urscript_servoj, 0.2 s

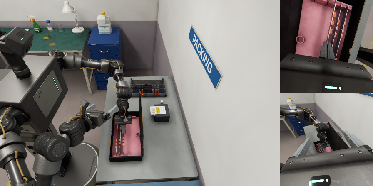R joints 76 48 -32 129 -63 9 -90, 472 -121 481, 31 89 -34, 94 -22 27, 110. L joints 74 18 -90 91 -60 -10 -106, 523 13 64, 6 -42 -91, -99 -13 0, 0. Torso joints 815. Base. Camera 664 -607 1086, -4 70 -71, 100 8 2
servoj([1.3191, 0.8457, -0.5588, 2.2514, -1.0964, 0.1649, -1.5714]) # right
rq_move(0) # right
servoj([1.2891, 0.3175, -1.5699, 1.5886, -1.0528, -0.1705, -1.8426]) # left
rq_move(254) # left
set_torso([0.815])
set_base([0.000, 0.000, 0.0000])

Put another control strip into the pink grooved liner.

servoj([1.2626, 0.3175, -1.5798, 1.5711, -1.0224, -0.1830, -1.8742]) # left
set_base([0.000, 0.000, -0.0001])
